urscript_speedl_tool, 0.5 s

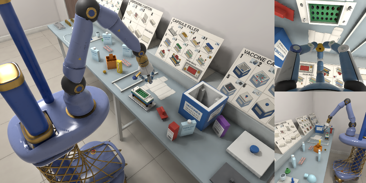R 76 749 881, 26 95 16, -27 -8 96, 18, tips 0 -17 146, 15 8 145, -15 9 145. Base. Camera 906, 0 69 72, 100 0 0

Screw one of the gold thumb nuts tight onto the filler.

speedl(in_tool([0.162, 0.059, 0.008, 0.11, 0.48, -0.15]), a=5)
rq_move(249)
set_thumb([0.000, 0.000, 0.000])
set_index([0.000, 0.000, 0.000])
set_middle([0.000, 0.000, 0.000])
set_base([0.000, 0.000, 0.000])
